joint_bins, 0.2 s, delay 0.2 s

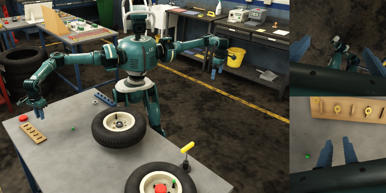R joints 75 102 -80 75 -86 86 18, 267 -688 114, 0 0 -100, -70 -71 0, 22. L joints 143 80 -125 106 -77 104 -124, 373 428 245, 0 0 -100, 52 -85 0, 110. Torso joints 411. Base. Camera 1487 -519 922, -79 31 -53, 36 93 1

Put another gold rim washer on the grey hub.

120 115 114 90 144 114 121 52 128 128 128 128 128 128 128 255 128 128 128 128
